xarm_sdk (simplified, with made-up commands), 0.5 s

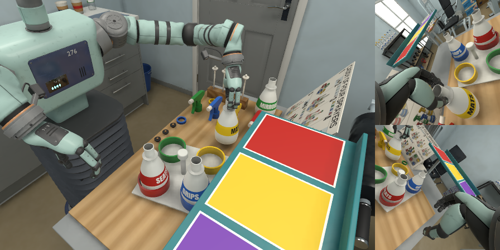R 453 -200 255, 0 0 -100, 94 34 0, 48, tips 13 9 105, 20 70 105, 5 70 106. L 564 242 193, 0 0 -100, -71 71 0, 20, tips 12 -21 104, 20 -54 105, 5 -54 105. Base. Camera 792 -306 607, -44 61 -66, 82 57 -2
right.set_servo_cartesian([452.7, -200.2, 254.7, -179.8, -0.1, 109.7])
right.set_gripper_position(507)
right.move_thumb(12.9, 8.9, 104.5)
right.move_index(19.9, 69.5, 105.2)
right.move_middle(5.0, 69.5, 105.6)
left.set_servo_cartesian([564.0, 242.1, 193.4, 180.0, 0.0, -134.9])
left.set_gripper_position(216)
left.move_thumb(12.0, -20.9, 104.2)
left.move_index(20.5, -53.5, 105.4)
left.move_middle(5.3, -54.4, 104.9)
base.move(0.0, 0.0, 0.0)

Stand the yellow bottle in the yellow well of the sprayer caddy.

right.set_servo_cartesian([452.7, -200.9, 254.5, -179.8, -0.1, 109.7])
right.set_gripper_position(506)
right.move_thumb(13.1, 8.7, 104.5)
right.move_index(19.9, 70.0, 105.2)
right.move_middle(4.9, 69.7, 105.6)
left.set_servo_cartesian([571.5, 157.0, 236.1, 179.9, 0.0, -135.0])
left.set_gripper_position(59)
left.move_thumb(13.7, -30.4, 102.2)
left.move_index(19.4, -47.9, 103.7)
left.move_middle(5.2, -51.5, 103.8)
base.move(0.0, 0.1, 0.0)
